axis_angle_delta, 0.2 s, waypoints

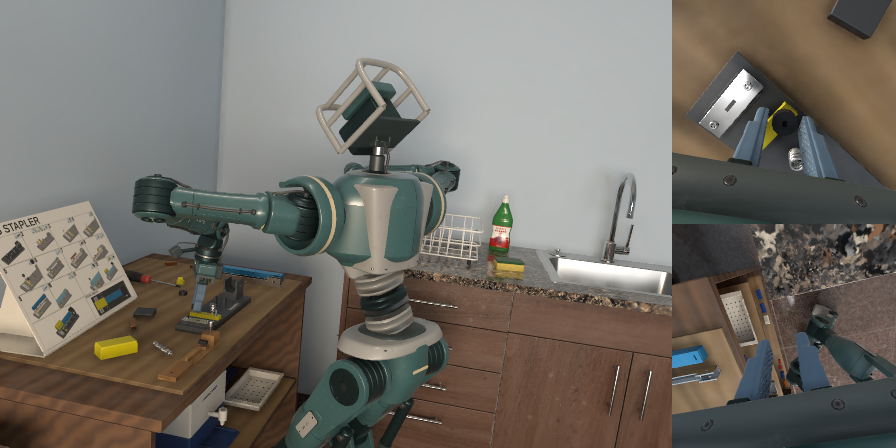R 356 -299 182, 0 0 -100, -86 -50 0, 25. L 352 282 58, 8 14 -99, 87 -50 0, 31. Base. Camera -863 1128 577, 65 -73 -19, -73 -68 9

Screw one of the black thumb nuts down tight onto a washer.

right position: 0.0 0.0 0.0
left position: 0.2 0.0 0.0; rotation: -0.87 0.50 0.00 7.9
base: 0.0 0.0 0.0
